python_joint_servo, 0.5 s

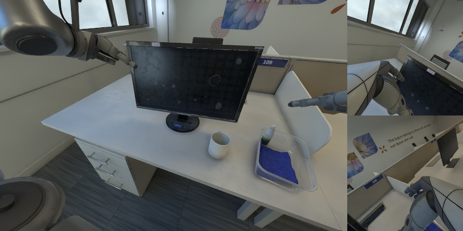R joints 69 74 -29 135 -128 99 -37, 567 -218 321, 72 48 -50, 54 -84 -3, 104, tips 9 -10 133, 25 112 135, 7 113 135, -11 113 131. L joints 66 116 -29 130 -100 64 -53, 496 331 397, 69 -48 -55, -57 -82 0, 65, tips 9 6 134, 16 -105 136, 7 -47 81, -11 -44 72. Torso joints 545. Camera 133 31 508, 74 29 -61, 36 -93 0
right.servo_j([1.208, 1.299, -0.507, 2.359, -2.237, 1.720, -0.639])
right.gripper.move(0.104)
right.move_thumb(0.009, -0.010, 0.133)
right.move_index(0.025, 0.112, 0.135)
right.move_middle(0.007, 0.113, 0.135)
right.move_ring(-0.011, 0.113, 0.131)
left.servo_j([1.150, 2.021, -0.501, 2.273, -1.738, 1.117, -0.925])
left.gripper.move(0.065)
left.move_thumb(0.009, 0.006, 0.134)
left.move_index(0.016, -0.105, 0.136)
left.move_middle(0.007, -0.047, 0.081)
left.move_ring(-0.011, -0.044, 0.072)
torso.move(0.545)

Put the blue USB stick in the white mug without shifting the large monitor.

right.servo_j([1.208, 1.300, -0.506, 2.360, -2.236, 1.720, -0.639])
left.servo_j([1.172, 1.640, -0.527, 2.261, -1.903, 1.372, -1.152])
left.gripper.move(0.044)
left.move_thumb(0.012, -0.008, 0.133)
left.move_index(0.016, -0.085, 0.125)
left.move_ring(-0.011, -0.043, 0.072)
